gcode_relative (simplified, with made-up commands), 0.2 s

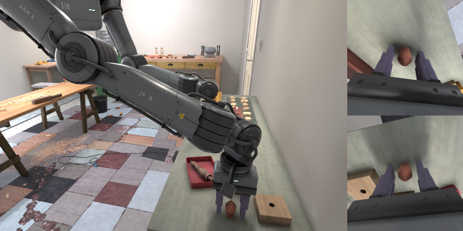R 608 -263 711, 0 0 -100, -100 1 0, 46. L 515 95 711, 0 0 -100, -70 71 0, 46. Base. Camera 570 -662 1123, -23 90 -38, 97 24 -3

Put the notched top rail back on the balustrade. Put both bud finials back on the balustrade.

T1 G91 G1 X-0.1 Y-0.3 Z-0.3 A0.0 B0.0 C0.0 S6.1
T2 G91 G1 X0.2 Y-0.7 Z-0.6 A0.0 B0.0 C0.0 S5.7
